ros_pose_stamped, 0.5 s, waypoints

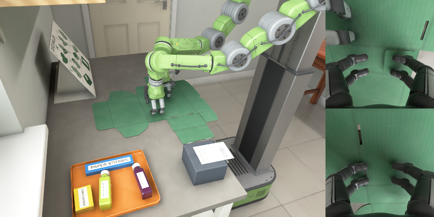R 549 -67 861, 1 1 -100, -3 100 1, 48, tips 19 -31 131, 18 33 131, -18 33 131, -18 -33 131. L 623 46 876, 1 -17 -99, -3 98 -17, 49, tips 18 33 132, 18 -32 131, -18 -32 131, -18 32 131. Base. Camera 875 870 1506, -27 -76 -59, -95 32 3
right_pose: {position: {x: 0.5488, y: -0.0666, z: 0.8611}, orientation: {x: -0.014, y: 1.000, z: 0.003, w: 0.004}}
right_gripper: {position: 0.0479}
right_thumb: {thumb_x: 0.0186, thumb_y: -0.0311, thumb_z: 0.1310}
right_index: {index_x: 0.0184, index_y: 0.0327, index_z: 0.1308}
right_middle: {middle_x: -0.0184, middle_y: 0.0333, middle_z: 0.1311}
right_ring: {ring_x: -0.0184, ring_y: -0.0330, ring_z: 0.1308}
left_pose: {position: {x: 0.6228, y: 0.0465, z: 0.8760}, orientation: {x: -0.014, y: 0.996, z: -0.086, w: 0.002}}
left_gripper: {position: 0.0493}
left_thumb: {thumb_x: 0.0180, thumb_y: 0.0335, thumb_z: 0.1318}
left_index: {index_x: 0.0184, index_y: -0.0318, index_z: 0.1307}
left_middle: {middle_x: -0.0184, middle_y: -0.0321, middle_z: 0.1307}
left_ring: {ring_x: -0.0184, ring_y: 0.0319, ring_z: 0.1309}
base: {forward: 0.0000, left: 0.0000, turn_left: 0.000}

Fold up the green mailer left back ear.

right_pose: {position: {x: 0.5464, y: -0.0681, z: 0.8470}, orientation: {x: -0.013, y: 1.000, z: 0.001, w: -0.002}}
right_gripper: {position: 0.0536}
right_thumb: {thumb_x: 0.0184, thumb_y: -0.0320, thumb_z: 0.1320}
right_index: {index_x: 0.0184, index_y: 0.0380, index_z: 0.1338}
right_middle: {middle_x: -0.0184, middle_y: 0.0333, middle_z: 0.1320}
right_ring: {ring_x: -0.0184, ring_y: -0.0370, ring_z: 0.1328}
left_pose: {position: {x: 0.6240, y: 0.0566, z: 0.8913}, orientation: {x: -0.014, y: 0.996, z: -0.087, w: 0.003}}
left_gripper: {position: 0.0482}
left_thumb: {thumb_x: 0.0191, thumb_y: 0.0324, thumb_z: 0.1329}
left_index: {index_x: 0.0184, index_y: -0.0324, index_z: 0.1312}
left_middle: {middle_x: -0.0184, middle_y: -0.0327, middle_z: 0.1306}
left_ring: {ring_x: -0.0184, ring_y: 0.0323, ring_z: 0.1312}
base: {forward: 0.0000, left: -0.0001, turn_left: -0.001}
